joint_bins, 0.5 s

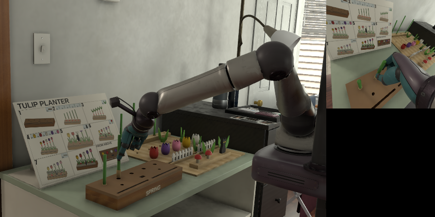R joints -92 57 -60 90 9 40 102, 493 377 125, 27 24 -93, 68 -73 1, 0, tips 15 36 124, 16 55 126, 6 45 63, -10 42 56, -22 42 51. Torso joints 612. Base. Camera -331 1245 495, 60 -78 -17, -79 -61 5

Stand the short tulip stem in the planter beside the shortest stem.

129 128 128 128 128 127 127 0 128 128 128 128 128 128 128 128 128 128 128 128 128 128 128 128 128 128 128
